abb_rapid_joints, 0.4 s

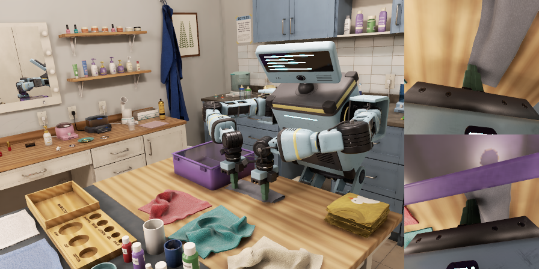R joints 124 24 -103 94 -87 79 -20, 518 -90 23, -1 0 -100, -100 0 1, 0. L joints 123 22 -102 96 91 -78 -17, 510 71 23, 1 0 -100, -100 0 -1, 0. Torso joints 367. Base. Camera 1397 818 619, -60 -75 -27, -77 64 -7
T_ROB_R: MoveAbsJ [123.7,24.2,-102.9,94.5,-87.0,78.7,-20.5], vmax, fine, tool0;
T_ROB_R: g_MoveTo 0.0;
T_ROB_L: MoveAbsJ [123.4,22.2,-102.4,95.7,91.5,-78.4,-16.8], vmax, fine, tool0;
T_ROB_L: g_MoveTo 0.0;
Set_torso [367.0];
Set_base [0.0,0.0,0.0];

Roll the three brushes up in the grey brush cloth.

T_ROB_R: MoveAbsJ [123.5,24.1,-103.0,94.4,-87.2,78.4,-20.4], vmax, fine, tool0;
T_ROB_L: MoveAbsJ [123.1,22.1,-102.5,95.7,91.2,-78.2,-16.7], vmax, fine, tool0;
Set_base [0.0,-0.2,0.0];
